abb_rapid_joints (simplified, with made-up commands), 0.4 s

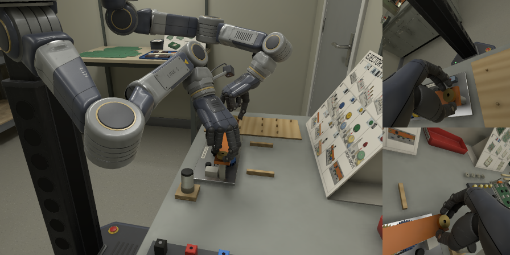R joints 25 62 -85 103 27 -116 106, 467 -117 83, 0 0 -100, 73 -68 0, 29, tips 14 25 124, 24 69 125, 7 69 125, -10 41 58, -22 41 52. L joints 21 81 -90 57 113 -106 -123, 469 117 84, 0 -1 -100, 95 31 -1, 29, tips 14 -26 124, 24 -70 125, 6 -69 125, -10 -42 56, -22 -41 52. Torso joints 567. Base. Camera 544 -718 426, -22 88 -42, 97 24 -2
T_ROB_R: MoveAbsJ [24.6,62.0,-84.5,103.5,27.2,-115.5,106.2], v10, fine, tool0;
T_ROB_R: g_MoveTo 29.0;
T_ROB_R: Set_thumb [14.3,25.1,124.1];
T_ROB_R: Set_index [24.0,69.1,125.3];
T_ROB_R: Set_middle [6.5,69.0,124.9];
T_ROB_R: Set_ring [-10.0,40.8,57.6];
T_ROB_R: Set_little [-22.1,41.1,52.1];
T_ROB_L: MoveAbsJ [20.7,80.5,-90.3,56.6,113.3,-105.5,-123.1], v10, fine, tool0;
T_ROB_L: g_MoveTo 28.7;
T_ROB_L: Set_thumb [14.2,-25.6,124.4];
T_ROB_L: Set_index [23.7,-69.6,125.4];
T_ROB_L: Set_middle [6.0,-69.0,125.1];
T_ROB_L: Set_ring [-10.1,-41.8,56.2];
T_ROB_L: Set_little [-22.3,-41.3,51.6];
Set_torso [566.8];
Set_base [0.0,0.0,0.0];

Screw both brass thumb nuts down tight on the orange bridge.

T_ROB_R: MoveAbsJ [27.3,62.7,-86.2,105.9,27.2,-111.9,101.5], v30, fine, tool0;
T_ROB_R: g_MoveTo 35.0;
T_ROB_R: Set_thumb [14.6,21.7,124.1];
T_ROB_R: Set_index [23.9,72.2,125.3];
T_ROB_R: Set_middle [6.5,71.8,124.9];
T_ROB_R: Set_ring [-9.9,41.6,64.5];
T_ROB_R: Set_little [-21.4,39.4,58.4];
T_ROB_L: MoveAbsJ [22.8,79.8,-89.2,58.2,113.8,-103.3,-117.9], v30, fine, tool0;
T_ROB_L: g_MoveTo 35.0;
T_ROB_L: Set_thumb [15.2,-21.6,124.4];
T_ROB_L: Set_index [23.6,-71.7,125.1];
T_ROB_L: Set_middle [6.0,-72.0,125.0];
T_ROB_L: Set_ring [-10.0,-40.2,63.6];
T_ROB_L: Set_little [-20.9,-39.9,57.5];
Set_base [0.1,0.0,0.0];
